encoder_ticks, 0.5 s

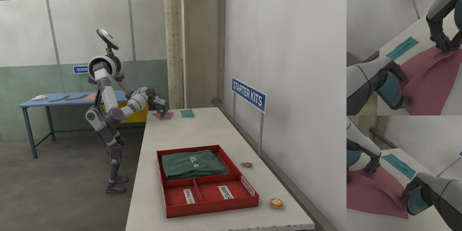R joints 37 40 -45 129 12 -81 49, 551 -103 850, 5 0 -100, 99 14 5, 0, tips 21 58 149, 31 69 153, 6 70 153. L joints 35 35 -44 125 9 -84 49, 550 86 820, 0 -1 -100, -100 8 0, 53, tips 21 -21 153, 30 -94 155, 6 -94 154. Torso joints 509. Base. Camera 641 -2422 1539, 1 96 -29, 100 -2 -4
2469,2503,1536,3514,2188,1127,2607,0,21,58,149,31,69,153,6,70,153,2442,2443,1548,3475,2152,1095,2610,53,21,-21,153,30,-94,155,6,-94,154,509,0,0,2048

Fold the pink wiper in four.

2470,2503,1536,3514,2188,1126,2607,0,25,72,143,30,55,147,7,66,151,2440,2443,1546,3473,2148,1101,2611,21,23,-48,148,30,-76,152,6,-85,152,509,0,0,2048
